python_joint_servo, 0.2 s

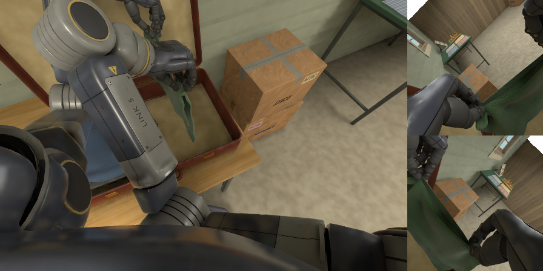R joints -84 68 32 73 -86 -111 53, 390 139 1157, 10 -7 -99, 82 -56 12, 3, tips 9 37 124, 18 53 126, 4 58 125, -13 50 122, -27 50 110. L joints 33 65 -19 73 69 -110 -47, 548 247 1161, 6 -12 -99, -42 90 -13, 0, tips 21 -41 124, 20 -57 127, 4 -51 124, -13 -47 122, -27 -49 109. Torso joints 656. Base. Head 11 63. Camera 95 16 1497, 44 9 -89, 20 -98 0
right.servo_j([-1.471, 1.180, 0.552, 1.274, -1.497, -1.930, 0.929])
right.gripper.move(0.003)
right.move_thumb(0.009, 0.037, 0.124)
right.move_index(0.018, 0.053, 0.126)
right.move_middle(0.004, 0.058, 0.125)
right.move_ring(-0.013, 0.050, 0.122)
right.move_little(-0.027, 0.050, 0.110)
left.servo_j([0.577, 1.130, -0.330, 1.281, 1.210, -1.919, -0.813])
left.gripper.move(0.000)
left.move_thumb(0.021, -0.041, 0.124)
left.move_index(0.020, -0.057, 0.127)
left.move_middle(0.004, -0.051, 0.124)
left.move_ring(-0.013, -0.047, 0.122)
left.move_little(-0.027, -0.049, 0.109)
torso.move(0.656)
base.move(0.000, 0.000, 0.000)
head.move(0.201, 1.099)

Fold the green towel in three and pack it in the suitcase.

right.servo_j([-1.510, 1.174, 0.628, 1.275, -1.531, -1.897, 0.964])
right.gripper.move(0.000)
right.move_thumb(0.019, 0.068, 0.110)
right.move_index(0.020, 0.035, 0.118)
right.move_middle(0.004, 0.049, 0.121)
right.move_ring(-0.012, 0.045, 0.119)
left.servo_j([0.623, 1.114, -0.415, 1.292, 1.254, -1.882, -0.830])
left.move_thumb(0.018, -0.067, 0.110)
left.move_index(0.019, -0.032, 0.117)
left.move_middle(0.005, -0.045, 0.121)
left.move_ring(-0.013, -0.048, 0.122)
left.move_little(-0.027, -0.050, 0.109)
head.move(0.199, 1.098)
